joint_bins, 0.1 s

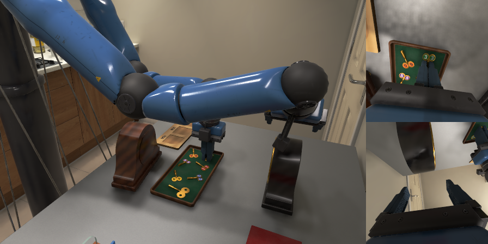R joints 17 44 63 51 -99 -74, 707 -224 213, 26 72 -64, -94 35 1, 94. L joints -35 29 69 0 -98 -77, 513 -86 16, 0 0 -100, 93 -37 0, 6. Torso joints 717. Base. Camera 471 -820 493, -5 90 -44, 100 5 0

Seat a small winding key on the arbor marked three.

128 128 128 128 128 128 255 128 128 128 128 128 128 43 128 128 128 128
